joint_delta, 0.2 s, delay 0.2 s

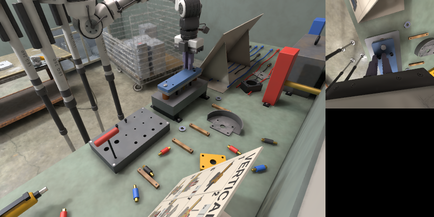R joints -67 109 93 111 73 80 -117, 695 82 995, 1 0 -100, 97 -26 1, 14. Torso joints 668. Base. Camera 966 -596 1343, -41 67 -62, 87 48 -5

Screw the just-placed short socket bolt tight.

R497464474500523533783486 B500500500
